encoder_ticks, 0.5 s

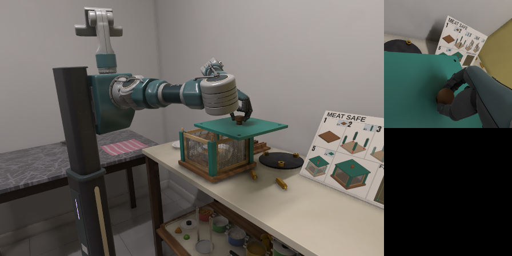R joints 128 90 -114 132 62 -107 94, 387 -394 269, 0 0 -100, 50 -87 0, 30, tips 17 25 126, 21 70 127, 3 69 128, -10 40 66, -22 39 59. Torso joints 699. Base. Camera -478 -891 476, 73 64 -24, 65 -76 -5
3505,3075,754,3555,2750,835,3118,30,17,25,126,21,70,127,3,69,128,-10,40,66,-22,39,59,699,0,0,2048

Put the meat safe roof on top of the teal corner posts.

3475,2812,728,3565,2875,843,3405,15,17,49,119,20,58,125,4,57,124,-10,40,66,-22,39,59,698,0,0,2048
